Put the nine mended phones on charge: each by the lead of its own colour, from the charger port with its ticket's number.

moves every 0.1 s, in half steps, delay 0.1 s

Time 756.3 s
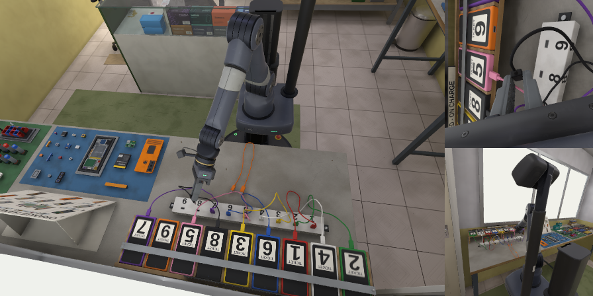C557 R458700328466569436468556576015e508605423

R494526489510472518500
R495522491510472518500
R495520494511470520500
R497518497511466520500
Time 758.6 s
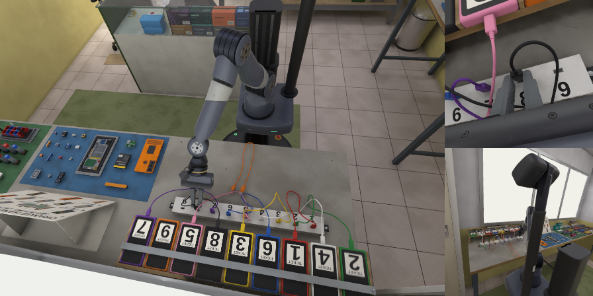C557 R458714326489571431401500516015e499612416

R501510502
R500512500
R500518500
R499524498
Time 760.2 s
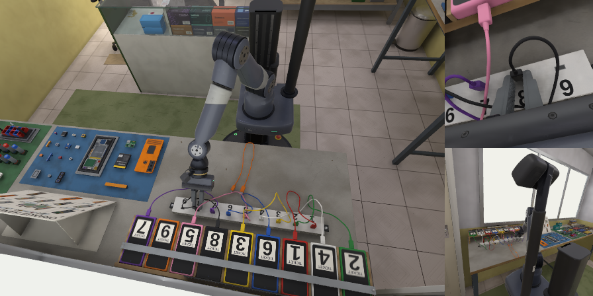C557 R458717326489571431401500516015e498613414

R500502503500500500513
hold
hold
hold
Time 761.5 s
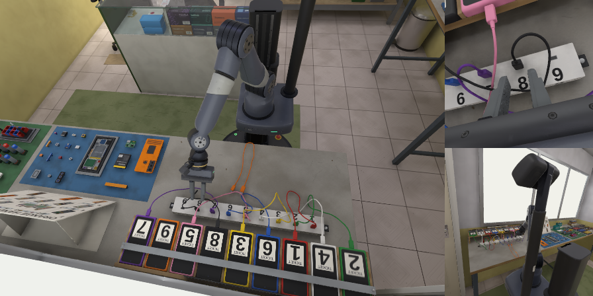C557 R460709333490578438401500516028e502608421

R510436531525502495500
R516432529527504496500
R533444530525512495500
R558458533521520494503
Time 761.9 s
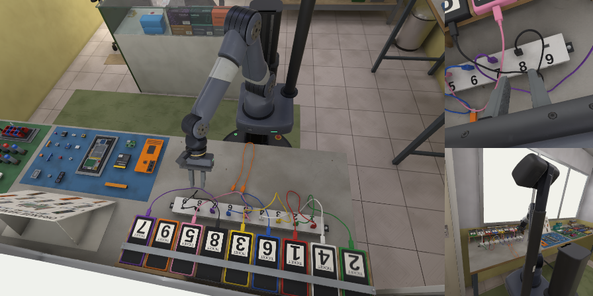C557 R462695340492588452401500517028e508603429

R583474538515526496500
R598492541510532497500
R599510543507532496500
R591524539505530496500
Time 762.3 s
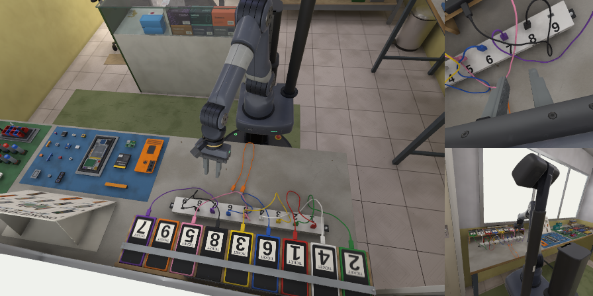C557 R478689347486593465406499535031e518599438

R572534531503524497500
R551540521503516497500
R529538513503510497500
R514530507502506499500
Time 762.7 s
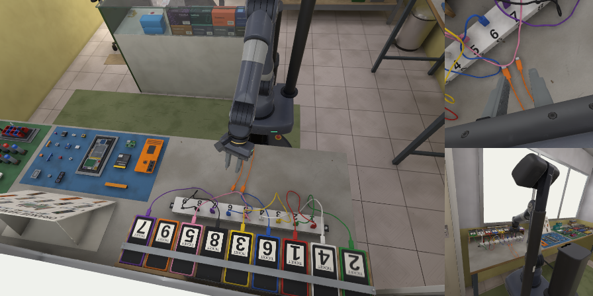C557 R494695354482594470414499551031e523597442

R505516503
R501506502
hold
hold
R497516497500498500497
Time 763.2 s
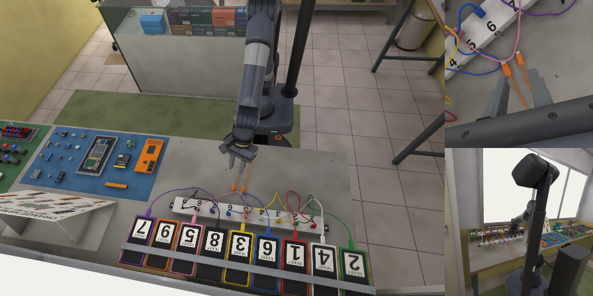C557 R496699355481594472415499553031e523598441

R495534494500494500494
R493560488500490500500
R490576485500488500496
R490582485500488500500
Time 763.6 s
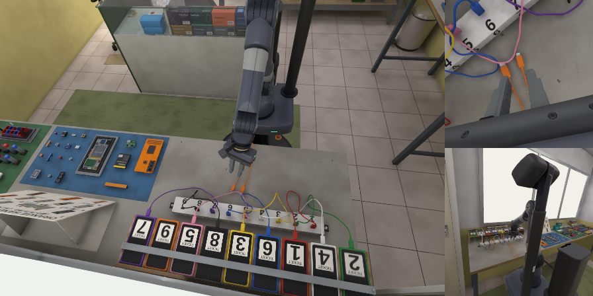C557 R495706353483594471413499550025e522599435

R491578486500488500500
R493564488499492498500
R494546492499496498500
R497528497498498501500
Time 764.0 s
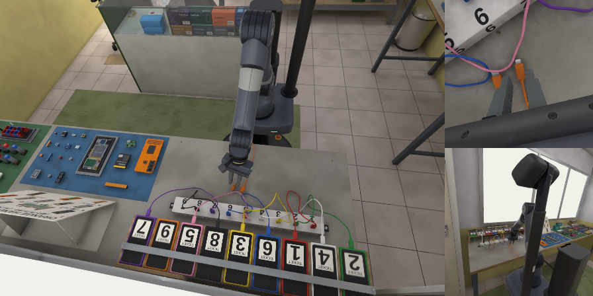C557 R493722350486594470409500542021e517604422

R500518500
hold
hold
hold
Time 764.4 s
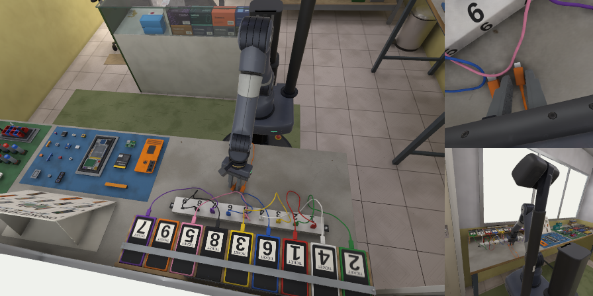C557 R493726349485594469409499541021e516606419

R497502500500506500500
R497502500500512500500
R497502500500514500500
R496500498500512500500
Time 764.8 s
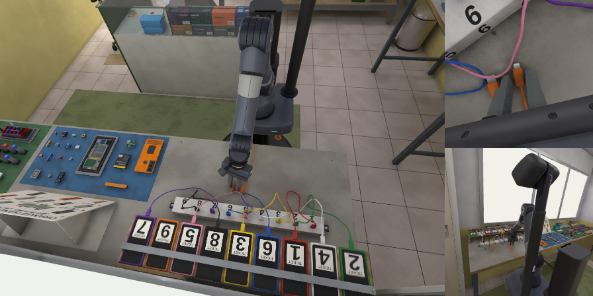C557 R493726349484594470411499545021e517606419

hold
R498500501500502500500
hold
hold
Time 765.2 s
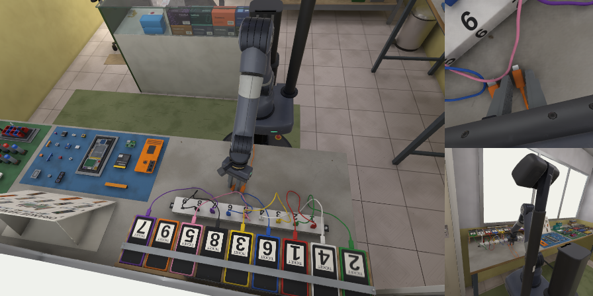C557 R492726349482594471414499550021e517606418

R500502500500500500479
hold
hold
hold
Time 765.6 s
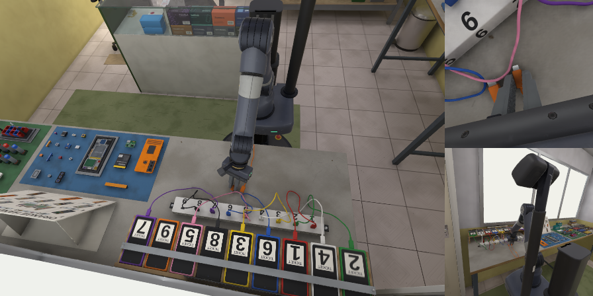C557 R492726349482594471414499550012e517606418

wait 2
R499498506
R496494511
R482482522
R465470533500498500500
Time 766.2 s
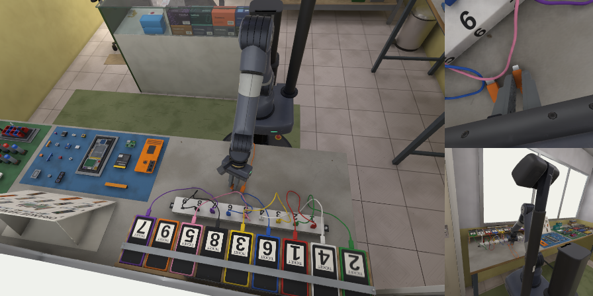C557 R492725350482594471414499550012e517605419

R444456548
R428448557500496500500
R414440560500496500500
R410440558500496500500
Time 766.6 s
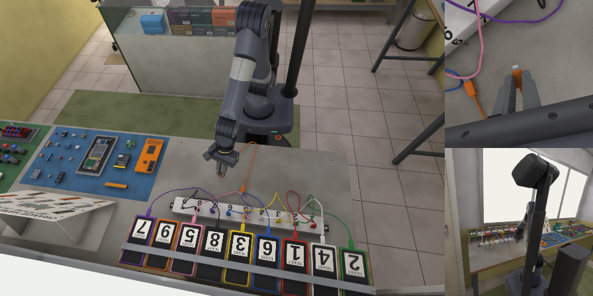C557 R479714361483594470412500548012e515601431

R405438557500496500500
R404438553501496502500
R403436546501496502500
R402434541500494503500
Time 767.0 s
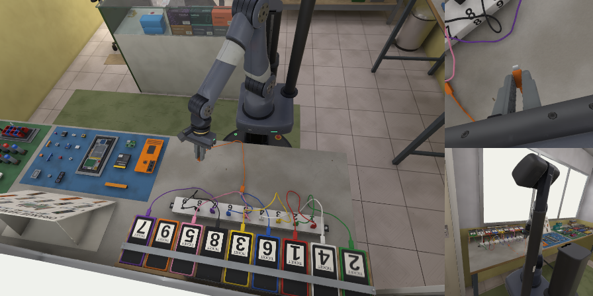C557 R458700373485594470411500546012e514598442

R398434537498494501500
R399432534498494501500
R400432533498494501500
R402434531500494503500
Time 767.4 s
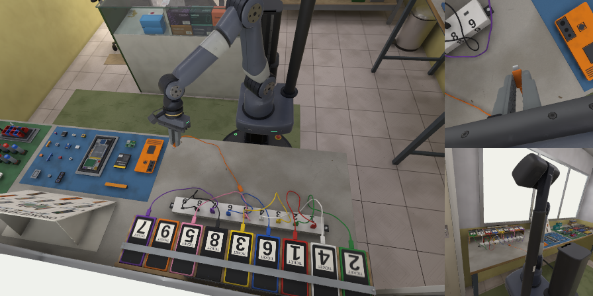C557 R436685380486594468409500541012e510599445

R405440526500494503500
R416446517498494501500
R441464494498494501500
R471486464500494500500
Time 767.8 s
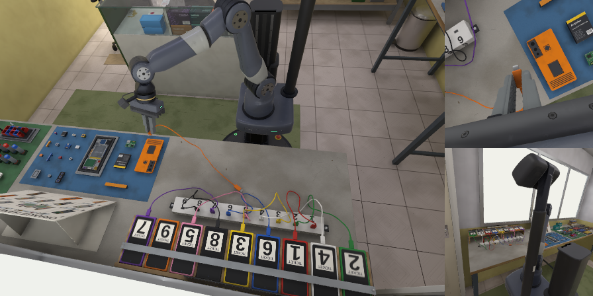C557 R417672385487593466407500537012e500601444

R501508429503492500500
R526526406503492500500
R542536393501492502500
R545536391500490500500
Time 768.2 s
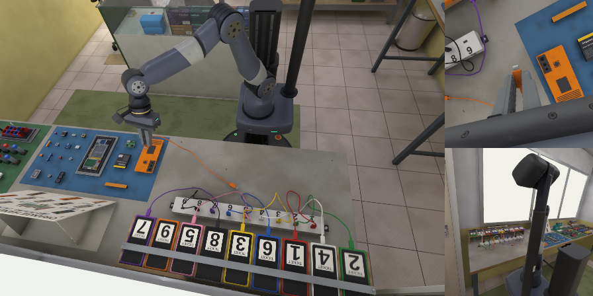C557 R418675369489594467405500532012e494605437

R548532385502490499500
R549526380502492499500
R549520380500492500500
R549518383497492500500
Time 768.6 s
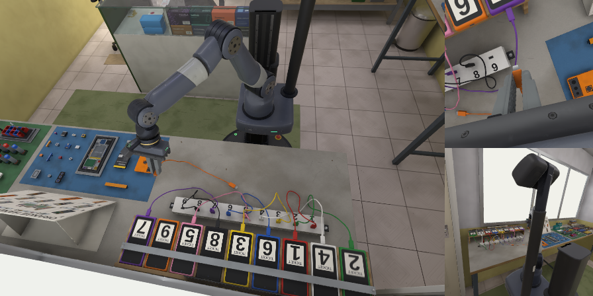C557 R429681343491594468403499525012e492610424

R545526394498492501500
R536538411500492500500
R523552440499494498500
R514566463497494500500
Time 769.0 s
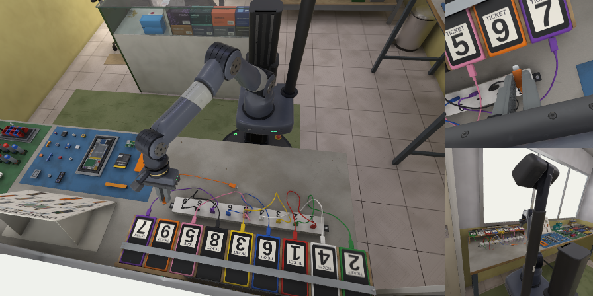C557 R437688321493594468402499519012e491619409

R506564485
R503556495
R500536500500498500500
R500520503
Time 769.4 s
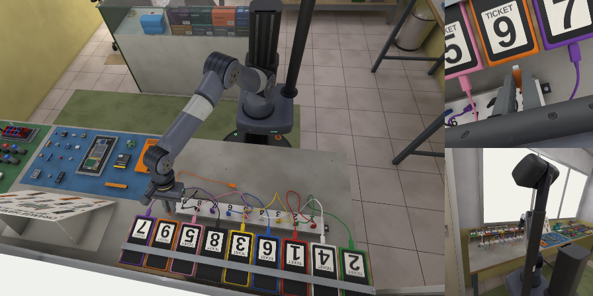C557 R439700317494594467401500517012e490624404

R500510503
hold
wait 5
R501498504
hold
